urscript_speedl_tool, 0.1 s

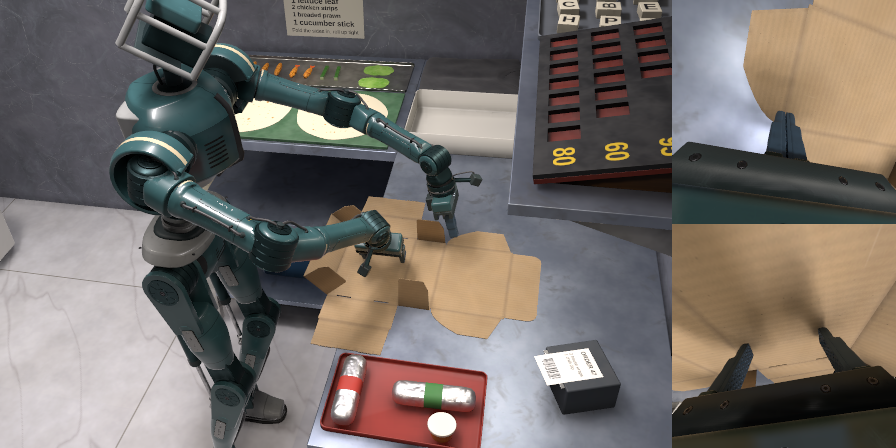R 42 1231 1402, 12 86 49, -97 0 23, 86. L 224 1205 1453, 23 96 -15, -26 -8 -96, 0. Base. Camera 2128, -4 62 78, 100 6 0

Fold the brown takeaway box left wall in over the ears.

speedl(in_tool([0.000, 0.000, 0.000, 0.00, 0.00, 0.00]), a=5) # right
rq_move(55) # right
speedl(in_tool([-0.051, -0.003, -0.078, 0.00, 0.05, 0.00]), a=5) # left
rq_move(243) # left
set_base([0.000, 0.000, 0.00])
